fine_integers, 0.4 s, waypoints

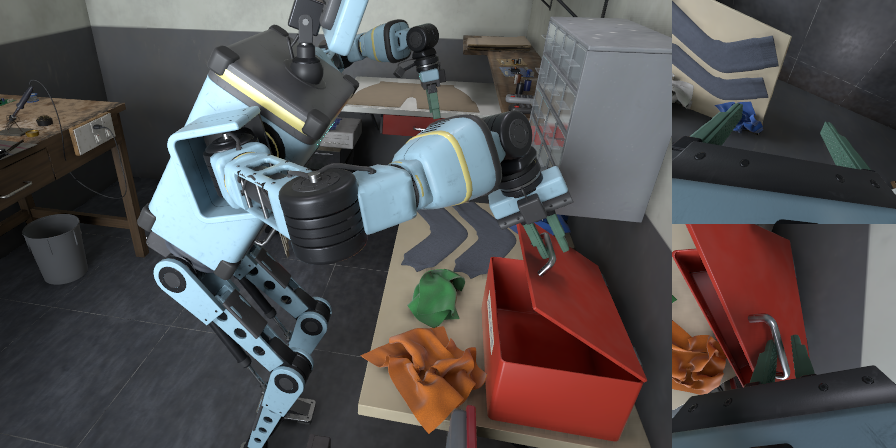R 622 -273 253, 54 1 -84, 84 0 54, 21. L 395 442 256, 26 -10 -96, -13 98 -13, 110. Base. Camera 430 -1013 672, -19 85 -49, 97 22 0
62183,-27333,25255,19004,19108,5658,2092,39538,44237,25633,-2152,28756,-1707,11000,0,0,0

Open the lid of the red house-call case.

62227,-27332,25284,18994,19109,5666,2076,46566,38787,21016,-1612,26899,-2742,11000,-10,-10,-1
